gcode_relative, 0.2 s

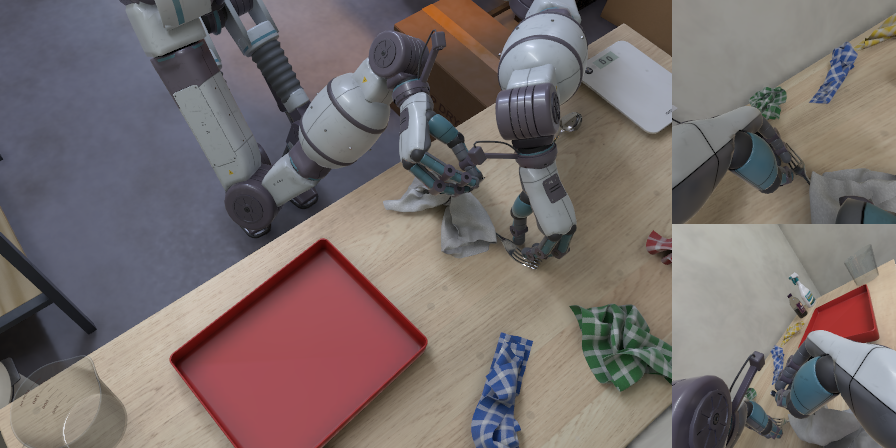R 747 32 987, 88 32 -35, 33 -94 -4, 0, tips 22 46 152, 30 62 154, 6 62 153. L 865 94 871, 1 -6 -100, -100 -1 -1, 9, tips 21 -43 153, 29 -70 153, 6 -74 154. Base. Camera 1069 -467 1790, -41 29 -87, 58 82 0

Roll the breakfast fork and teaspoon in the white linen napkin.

T1 M100 (thumb) 3.0 24.3 -9.8
T1 M100 (index) -0.9 -15.2 -7.5
T1 M100 (middle) 0.0 -8.6 -4.8
T2 G91 G1 X0.0 Y0.0 Z0.0 A0.0 B0.0 C0.0 S10.0
